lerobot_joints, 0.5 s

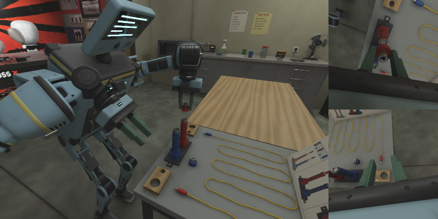R joints 116 64 -62 135 -118 84 60, 511 -246 236, 75 12 -65, 15 -99 0, 33. L joints 136 15 -84 81 103 -102 -13, 527 41 212, 0 2 -100, 99 14 1, 32. Torso joints 354. Base. Camera 721 -535 497, -41 80 -45, 89 46 1
{"right_j1.pos": 116.4, "right_j2.pos": 63.8, "right_j3.pos": -61.7, "right_j4.pos": 135.2, "right_j5.pos": -117.5, "right_j6.pos": 84.0, "right_j7.pos": 59.9, "right_grip.pos": 30, "left_j1.pos": 135.7, "left_j2.pos": 14.5, "left_j3.pos": -84.0, "left_j4.pos": 81.4, "left_j5.pos": 102.5, "left_j6.pos": -102.3, "left_j7.pos": -13.0, "left_grip.pos": 29, "t1.pos": 353.8, "forward.pos": 0.0, "left.pos": 0.0, "turn_left.pos": 0.0}

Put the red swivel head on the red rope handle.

{"right_j1.pos": 116.4, "right_j2.pos": 63.9, "right_j3.pos": -61.7, "right_j4.pos": 135.2, "right_j5.pos": -117.5, "right_j6.pos": 84.0, "right_j7.pos": 59.9, "right_grip.pos": 30, "left_j1.pos": 132.5, "left_j2.pos": 15.4, "left_j3.pos": -85.1, "left_j4.pos": 84.2, "left_j5.pos": 100.0, "left_j6.pos": -99.8, "left_j7.pos": -11.9, "left_grip.pos": 25, "t1.pos": 353.8, "forward.pos": 0.1, "left.pos": -0.2, "turn_left.pos": 0.0}
